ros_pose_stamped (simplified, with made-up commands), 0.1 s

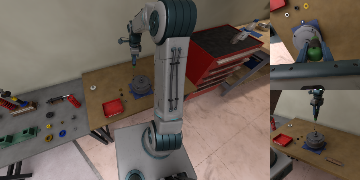R 584 14 293, 1 4 -100, 100 -9 1, 31. Base. Head -12 55. Camera -7 135 795, 55 -12 -82, -22 -98 0
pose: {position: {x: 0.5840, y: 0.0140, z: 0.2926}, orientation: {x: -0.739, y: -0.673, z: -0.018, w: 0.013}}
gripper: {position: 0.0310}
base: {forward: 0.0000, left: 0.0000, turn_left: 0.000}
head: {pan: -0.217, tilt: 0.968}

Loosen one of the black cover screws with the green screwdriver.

pose: {position: {x: 0.5806, y: 0.0169, z: 0.2834}, orientation: {x: -0.782, y: -0.623, z: -0.017, w: 0.016}}
gripper: {position: 0.0214}
head: {pan: -0.216, tilt: 0.968}
